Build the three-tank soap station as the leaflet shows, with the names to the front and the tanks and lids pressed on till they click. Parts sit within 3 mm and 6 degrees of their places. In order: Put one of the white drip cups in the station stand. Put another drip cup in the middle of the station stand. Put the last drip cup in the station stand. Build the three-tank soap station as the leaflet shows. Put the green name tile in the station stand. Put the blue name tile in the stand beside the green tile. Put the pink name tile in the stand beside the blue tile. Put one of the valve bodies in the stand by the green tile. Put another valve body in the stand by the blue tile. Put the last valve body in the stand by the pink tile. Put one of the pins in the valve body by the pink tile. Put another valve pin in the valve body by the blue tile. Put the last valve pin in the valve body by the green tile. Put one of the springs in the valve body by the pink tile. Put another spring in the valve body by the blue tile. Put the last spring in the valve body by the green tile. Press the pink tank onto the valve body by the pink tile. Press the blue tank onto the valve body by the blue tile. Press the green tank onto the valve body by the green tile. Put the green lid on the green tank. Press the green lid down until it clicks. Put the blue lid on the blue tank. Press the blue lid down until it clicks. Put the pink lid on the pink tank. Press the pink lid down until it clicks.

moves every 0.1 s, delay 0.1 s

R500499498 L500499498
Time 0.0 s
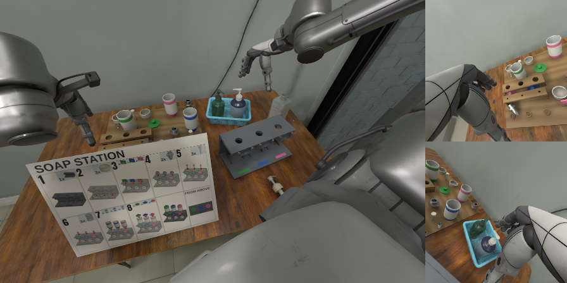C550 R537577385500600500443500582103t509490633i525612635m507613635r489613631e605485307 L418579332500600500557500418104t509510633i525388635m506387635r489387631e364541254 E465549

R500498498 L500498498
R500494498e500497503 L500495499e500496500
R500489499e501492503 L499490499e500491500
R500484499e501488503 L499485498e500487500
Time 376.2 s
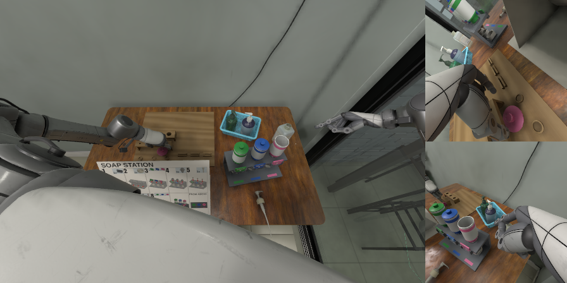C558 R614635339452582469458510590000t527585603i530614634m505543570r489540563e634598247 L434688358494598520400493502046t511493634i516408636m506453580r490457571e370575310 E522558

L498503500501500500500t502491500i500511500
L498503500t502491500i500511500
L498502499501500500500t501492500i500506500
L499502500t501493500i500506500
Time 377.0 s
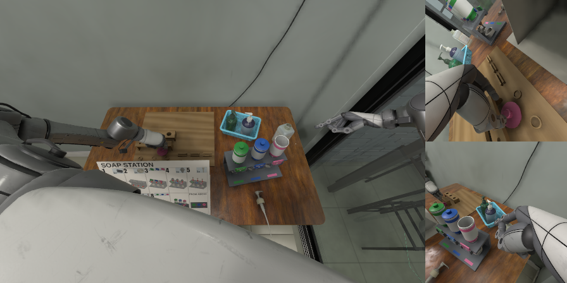C558 R614635339452582469458510590000t527585603i530614634m505543570r489540563e634598247 L432691359494597522400494501018t515474634i517427635m506453580r490457571e370578308 E522558

L499501499t500494499i500504499m501500500r499500500
L499501500t502480496i503519494m500500497r500500497
L500505501t500501501i500498501m500501500r500499500
L500510502t499505502i499491502m500500501r500500501
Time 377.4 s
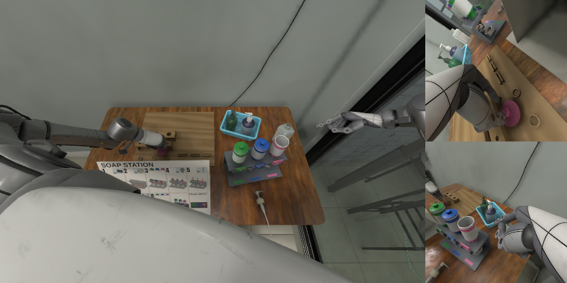C558 R614635339452582469458510590000t527585603i530614634m505543570r489540563e634598247 L432692360494597522400494500005t516466632i518436633m507453579r489457570e370579307 E522558

L500512502m500500502
L500512502
L501510502i499499500
L500507501501500501500
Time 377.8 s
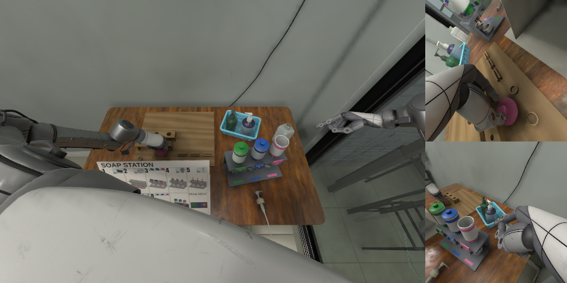C558 R614635339452582469458510590000t527585603i530614634m505543570r489540563e634598247 L432697361494597522400494501014t515471634i517427635m507453580r489457571e372584307 E522558

L500506501
L500506501
L500506501
L501505501
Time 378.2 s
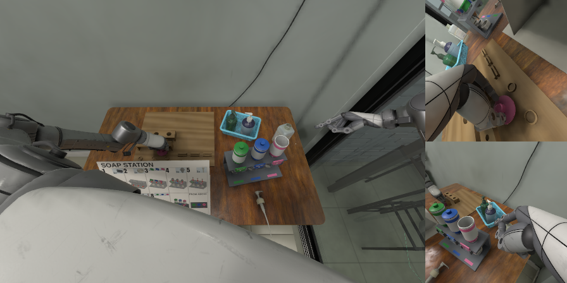C558 R614635339452582469458510590000t527585603i530614634m505543570r489540563e634598247 L432700362493597523400493501015t515471634i516427635m507453580r489457571e373587307 E522558

hold
L500501499500500500500
hold
hold
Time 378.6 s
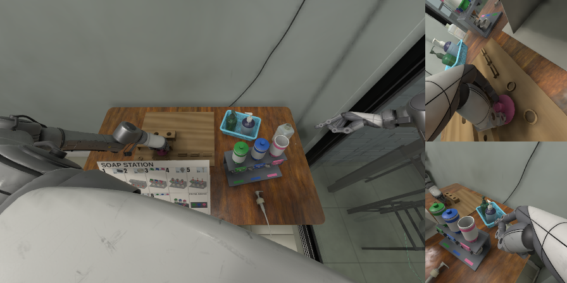C558 R614635339452582469458510590000t527585603i530614634m505543570r489540563e634598247 L432701362494597523400493501014t515471634i516428635m507453580r489457571e374588308 E522558

hold
L499501499500501499500t500497500i500500501
L499501499500502498500t501494500i500504501
L498500499500503498500i500504500
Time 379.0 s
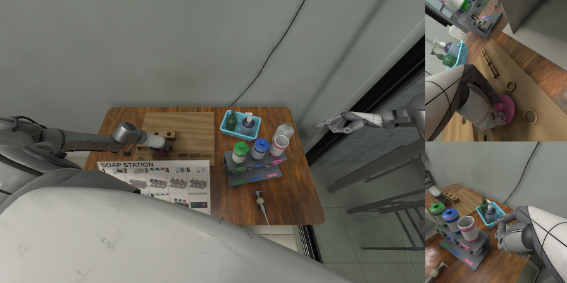C558 R614635339452582469458510590000t527585603i530614634m505543570r489540563e634598247 L432701362496597523400495502012t515470634i516429635m507453580r489457571e374589307 E522558

L498500499500503498500t500498500i500506500
Lt500495499i501506499
Lt501487496i502514496m500500497r500500498
L500497494498500501500t502477492i504522491r500500497
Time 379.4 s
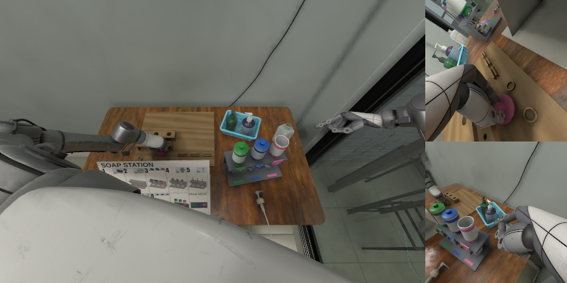C558 R614635339452582469458510590000t527585603i530614634m505543570r489540563e634598247 L432701362499597523400498505007t516466634i517433636m507453580r489457571e374590305 E522558

L501493489496500501500t502475491i504524490m500500496r500500497
L500491485495501502500t501484495i503517494m500500497r500500497
L500490484494501502500t500491497i501509497m500500497r500500497
L500484487494501502500t501491497i502509497m500500497r500500497
